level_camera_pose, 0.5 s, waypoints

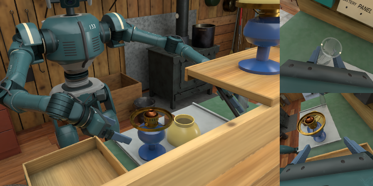R -86 426 634, 67 64 37, 48 0 -87, 110. L 416 502 886, 53 68 -51, -68 -1 -73, 40. Base. Camera 642, -2 42 91, 100 4 0
R479607409567564537548500413110 L604626471553568449432499427040 B500500500

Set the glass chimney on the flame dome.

L594611468550568446427499432001
